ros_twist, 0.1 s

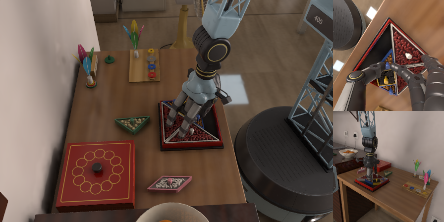R 604 8 55, 6 2 -100, 95 31 6, 10, tips 0 -20 175, 30 94 176, 0 14 178, -30 95 176. Base. Camera 924 576 818, -23 -61 -76, -94 34 0

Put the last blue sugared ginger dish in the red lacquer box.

twist: {linear: {x: 0.000, y: 0.000, z: 0.000}, angular: {x: 0.00, y: 0.00, z: 0.00}}
gripper: {position: 0.023}
thumb: {thumb_x: 0.000, thumb_y: -0.053, thumb_z: 0.000}
index: {index_x: 0.000, index_y: 0.093, index_z: -0.054}
middle: {middle_x: 0.000, middle_y: 0.071, middle_z: -0.001}
ring: {ring_x: 0.000, ring_y: 0.104, ring_z: -0.052}
cmd_vel: {linear: {x: 0.000, y: 0.000}, angular: {z: 0.00}}
